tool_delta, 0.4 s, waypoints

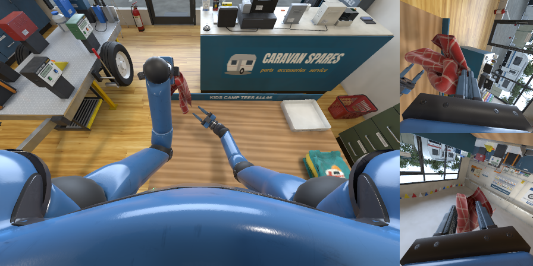R -18 695 529, -76 -21 62, -64 42 -64, 44. L -127 402 528, 0 61 79, 0 -79 61, 2. Base. Head 0 62. Camera 873, 0 88 47, 100 0 0

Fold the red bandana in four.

R500500503501499500500 L500500500500500500503 B500500500
